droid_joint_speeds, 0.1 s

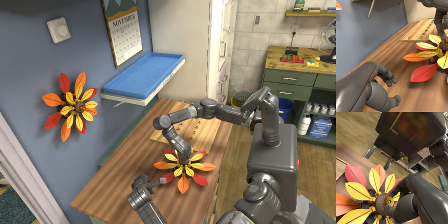R joints 108 2 -82 65 128 -110 -101, 447 42 100, 0 1 -100, -100 10 0, 8, tips 16 31 124, 16 63 125, 7 44 67, -10 40 59, -21 39 54. L joints 66 63 -39 100 102 -65 -6, 533 249 63, -8 -37 -93, -78 60 -17, 26, tips 15 -26 124, 24 -68 126, 6 -67 125, -10 -40 66, -21 -39 60. Torso joints 146. Base. Camera 145 752 920, 38 -73 -57, -90 -42 -6

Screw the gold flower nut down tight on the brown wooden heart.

[-0.07, 0.45, 0.00, 0.50, 0.02, 0.84, 1.18, 1.00, 0.000, 0.000, 0.000, 0.000, 0.000, 0.000, 0.000, 0.000, -0.009, 0.001, 0.009, -0.012, 0.000, 0.000, 0.000, -0.05, -0.01, -0.02, -0.02, -0.01, 0.03, -0.03, 0.72, 0.000, 0.000, 0.000, 0.000, 0.000, 0.000, 0.000, 0.000, 0.000, 0.000, 0.000, 0.000, 0.000, 0.000, 0.000, 0.017, 0.000, 0.000, 0.00]
